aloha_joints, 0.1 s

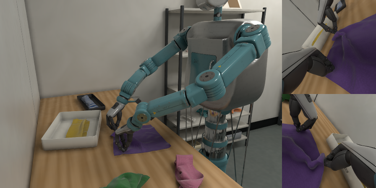R joints 55 22 -74 71 30 -49 44, 575 -103 38, 0 0 -100, 97 26 0, 0, tips 14 44 123, 21 50 125, 4 48 125. L joints 63 14 -85 47 83 -32 -24, 579 69 15, 0 1 -100, -64 77 1, 0, tips 13 -46 122, 22 -47 124, 4 -48 125. Torso joints 366. Base. Camera 839 913 532, -36 -89 -29, -92 38 -2
[1.091, 0.245, -1.475, 0.828, 1.445, -0.563, -0.417, 0.00, 0.013, -0.046, 0.122, 0.022, -0.047, 0.124, 0.004, -0.048, 0.125, 0.962, 0.377, -1.284, 1.232, 0.524, -0.850, 0.773, 0.00, 0.014, 0.044, 0.123, 0.021, 0.050, 0.125, 0.004, 0.048, 0.125, 0.366, 0.000, 0.000, 0.000]

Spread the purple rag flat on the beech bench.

[1.090, 0.244, -1.474, 0.826, 1.447, -0.562, -0.420, 0.00, 0.018, -0.066, 0.113, 0.019, -0.032, 0.117, 0.005, -0.040, 0.120, 0.962, 0.352, -1.287, 1.216, 0.511, -0.853, 0.783, 0.00, 0.019, 0.067, 0.112, 0.019, 0.031, 0.117, 0.005, 0.040, 0.120, 0.366, 0.000, 0.000, 0.000]
